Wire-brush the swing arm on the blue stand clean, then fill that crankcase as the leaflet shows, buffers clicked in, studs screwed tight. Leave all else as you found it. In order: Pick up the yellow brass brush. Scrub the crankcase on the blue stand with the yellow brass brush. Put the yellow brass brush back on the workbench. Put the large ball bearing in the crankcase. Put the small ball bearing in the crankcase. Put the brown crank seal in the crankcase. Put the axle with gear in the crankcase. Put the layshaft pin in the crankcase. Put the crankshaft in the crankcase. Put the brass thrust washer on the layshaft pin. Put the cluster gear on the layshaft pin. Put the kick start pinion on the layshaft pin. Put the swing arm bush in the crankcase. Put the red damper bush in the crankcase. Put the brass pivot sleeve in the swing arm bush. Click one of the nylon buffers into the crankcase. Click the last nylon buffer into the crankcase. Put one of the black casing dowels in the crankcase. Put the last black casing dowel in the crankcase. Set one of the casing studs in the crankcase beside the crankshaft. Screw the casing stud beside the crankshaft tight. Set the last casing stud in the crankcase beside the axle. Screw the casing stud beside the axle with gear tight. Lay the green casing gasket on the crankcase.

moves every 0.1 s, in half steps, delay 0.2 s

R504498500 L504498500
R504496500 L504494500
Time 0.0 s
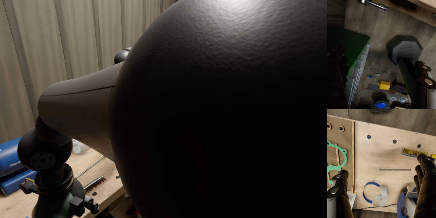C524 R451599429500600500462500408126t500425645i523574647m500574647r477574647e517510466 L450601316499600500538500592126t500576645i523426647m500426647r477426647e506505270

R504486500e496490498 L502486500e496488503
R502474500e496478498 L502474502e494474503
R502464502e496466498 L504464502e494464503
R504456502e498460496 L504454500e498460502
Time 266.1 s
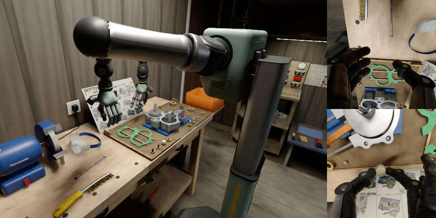C524 R463616547499600500440500420016t500481645i523578645m500514646r477582644e533516558 L435596443500600501420500560042t500531644i523470646m500471646r477471646e455504376

R561484427e511474511
R560494435
R549500447
R539514460
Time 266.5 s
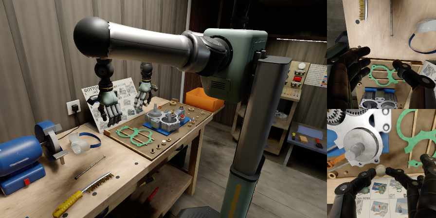C524 R472610532499600500440499420016t500481645i523578645m500514646r477579645e535510561 L436596443500600500420500560042t500531644i523470646m500471646r477471646e455504376

R528524469
R523532477
R518538484498500500500
R513540492
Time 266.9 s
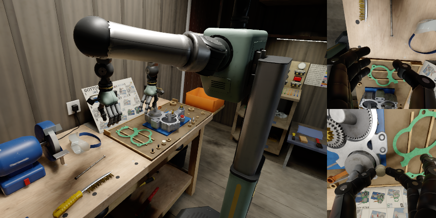C524 R480613522499600500440499420016t500481645i523578645m500514646r477579645e536512563 L436596443500600500420500560042t500531644i523470646m500471646r477471646e455504376

R506536497
R504528498
R504516500
hold
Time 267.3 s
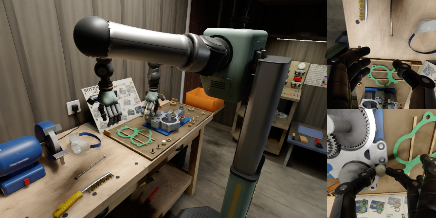C524 R482621520500600499440499420016t500481645i523578645m500514646r477579645e536518562 L436596443500600500420500560042t500531644i523470646m500471646r477471646e455504376

hold
hold
hold
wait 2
R502500500
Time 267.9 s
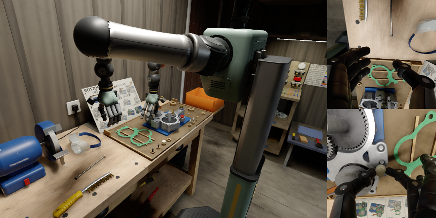C524 R482624520500600499440499420016t500481645i523578645m500514646r477579645e536519562 L436596443500600500420500560042t500531644i523470646m500471646r477471646e455504376

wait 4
R504502498
R505504495
R507506495
R505506495
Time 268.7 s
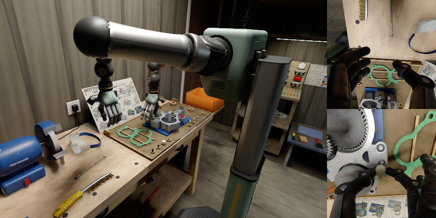C524 R482624520500600499440499420016t500481645i523578645m500514646r477579645e535519562 L436596443500600500420500560042t500531644i523470646m500471646r477471646e455504376

R504506497
R504504498
R504504500
R504506500
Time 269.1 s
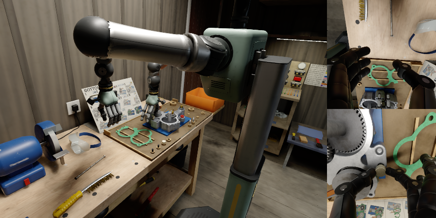C524 R483626519500600499440499420016t500481645i523578645m500514646r477579645e535521561 L436596443500600500420500560042t500531644i523470646m500471646r477471646e455504376

R502508500
hold
hold
R504500500
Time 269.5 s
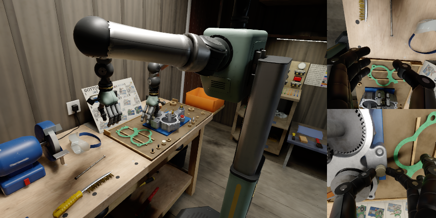C524 R483627519500600499440499420016t500481645i523578645m500514646r477579645e535522561 L436596443500600500420500560042t500531644i523470646m500471646r477471646e455504376

hold
R504498500
Rm500482493r500499500
Rt500507498m500491497
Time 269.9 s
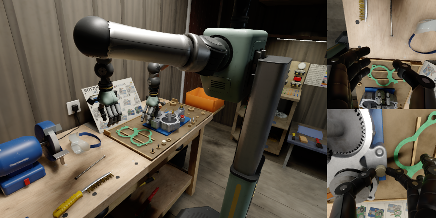C524 R483628519500600499440499420016t500481645i523578645m500514646r477579645e535522561 L436596443500600500420500560042t500531644i523470646m500471646r477471646e455504376

Rt500499500m500499500r500501500
Rm500500499r500501500
Rt500499500m500500499
Rt500499500m500500499
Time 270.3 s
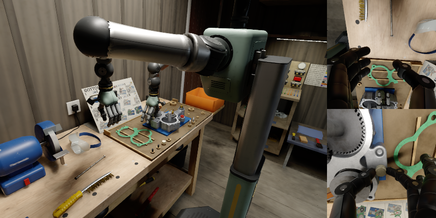C524 R483628519500600499440499420018t500480645i523578645m500516647r477579645e535522561 L436596443500600500420500560042t500531644i523470646m500471646r477471646e455504376

Rt500499500m500501500
Rt500495500i500502499m500505500r500501499
Rt500494500i500513493m500507500r500512493
Rt500496500i500516491r500517489
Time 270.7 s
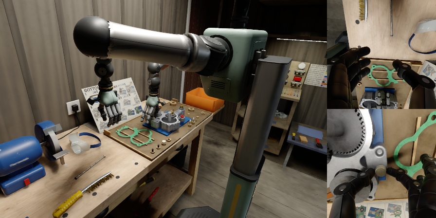C524 R483628519500600499440499420021t500479645i523578645m500517646r477579645e535522561 L436596443500600500420500560042t500531644i523470646m500471646r477471646e455504376

Rt500499500i500518488m500503500r500517489
R504492500i500513491r500513491
R504480500i500509493r500508494e494486497
R499474494i500505496r500505496e489480491
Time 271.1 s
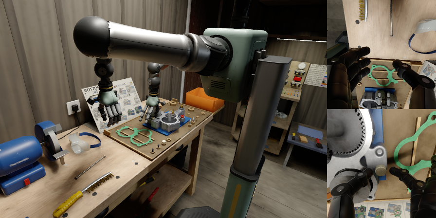C524 R483628519500600499440499420031t500474645i523595635m500523646r477595635e535522561 L436596443500600500420500560042t500531644i523470646m500471646r477471646e455504376

R490476483i500503498r500502498
R485484476502500500500r500503497
R487494476
R490498485
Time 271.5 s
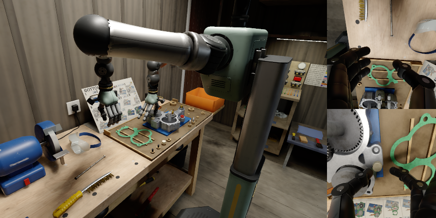C524 R481623516500600499440499420031t500475645i523602630m500523646r477600631e533518558 L436596443500600500420500560042t500531644i523470646m500471646r477471646e455503376

Ri500502498r500504497
R504498500i500502498
Rr500503498
hold
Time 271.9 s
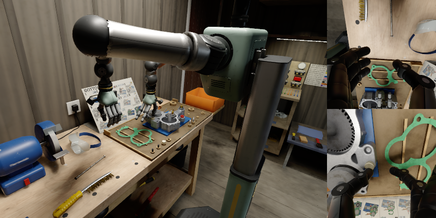C524 R479623513500600500440500420031t500475645i523601631m500523646r477602630e531519556 L436596443500600500420500560042t500531644i523470646m500471646r477471646e455503376

R502502500
R502506500
R504510500
R504510500
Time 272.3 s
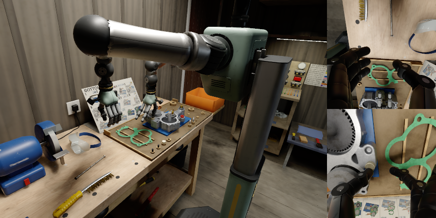C524 R479624514500600500440500420031t500475645i523601631m500523646r477602630e531519556 L436596443500600500420500560042t500531644i523470646m500471646r477471646e455503376

R504510500
R502508500
R502512500
R502516500
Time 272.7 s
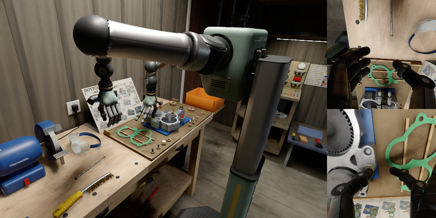C524 R479625514500600500440500420030t500475645i523601631m500523646r477602630e531520556 L436596443500600500420500560042t500531644i523470646m500471646r477471646e455503376

R502520500
R502524500t500500501
R502500502500500500500
R502498500498500502500t500500502
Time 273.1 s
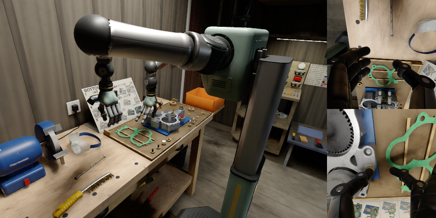C524 R479626514500600501440501420030t500476644i523601631m500523646r477602630e530521555 L436596443500600501420500560042t500531644i523470646m500471646r477471646e455503376

hold
hold
hold
hold
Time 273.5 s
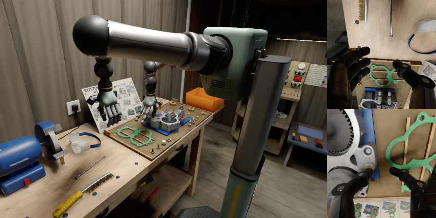C524 R479625514500600501440501420030t500476645i523601631m500523646r477602630e531520555 L436596443500600500420500560042t500531644i523470646m500471646r477471646e455503376

R504494498
R504486498t500499500
R502486500
R502492500498500500500
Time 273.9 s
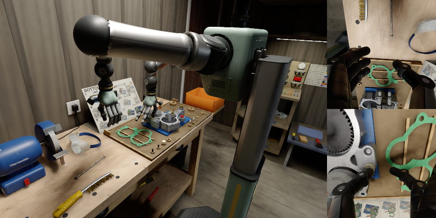C524 R479625514500600501440500420030t500476645i523601631m500523646r477602630e531520555 L436596443500600500420500560042t500531644i523470646m500471646r477471646e455503376

hold
hold
R507486493t500498500m500502500
R514478484500498500500t500496500m500504500
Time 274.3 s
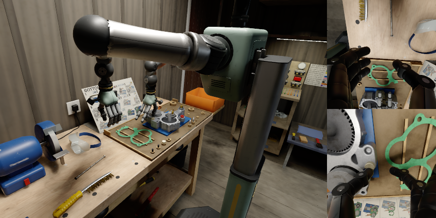C524 R479623514500600500440500420031t500475645i523601631m500523646r477602630e531520556 L436596443500600500420500560042t500531644i523470646m500471646r477471646e455503376

R524492465500488500500
R535514446500478500500
R545530429500474500500
R552536418500472500500e479522461
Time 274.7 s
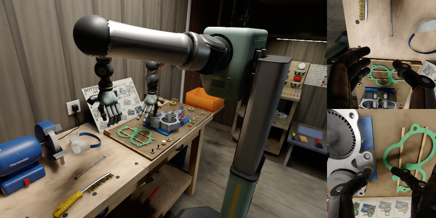C524 R482622508500600500445500416037t500472645i523601631m500526646r477602630e531518556 L436596443500600500420500560042t500531644i523470646m500471646r477471646e455503376

R555538414500472500500e476522453
R553538416500470500500
R548536423500474500500
R542530435500478502500
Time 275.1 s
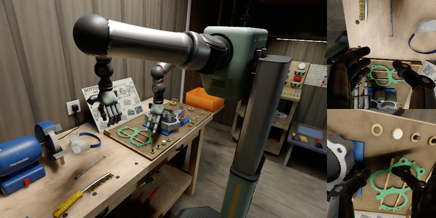C524 R493630490500600500464500407038t500471645i523601631m500527646r477602630e527523548 L436596443500600500420500560042t500531644i523470646m500471646r477471646e455503376

R532520453500484502500
R522512468500488500500
R512506485
hold
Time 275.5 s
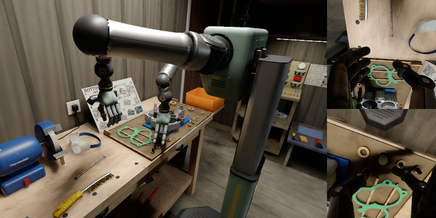C524 R500636477500600500478500402038t500471645i523601631m500527646r477602630e523529539 L436596443500600500420500560042t500531644i523470646m500471646r477471646e455503376

hold
hold
R504508500
R506520501
